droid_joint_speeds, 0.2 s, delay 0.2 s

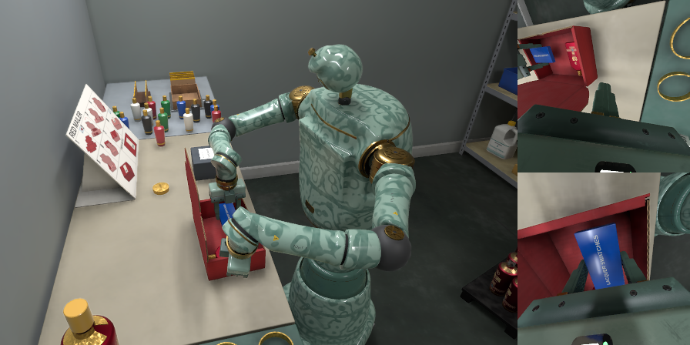R joints 78 20 -76 102 117 -126 39, 439 -48 64, 2 -1 -100, -99 11 -2, 57. L joints 97 54 -82 85 145 -105 39, 522 268 177, -4 -42 -91, 43 81 -40, 0. Torso joints 335. Base. Camera 731 879 875, -33 -76 -56, -92 39 1

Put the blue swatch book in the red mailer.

[-0.11, -0.02, 0.02, -0.04, -0.12, 0.02, -0.06, 0.52, 0.00, 0.00, 0.00, 0.00, 0.00, 0.00, 0.00, 1.00, 0.000, 0.000, 0.000, 0.00]
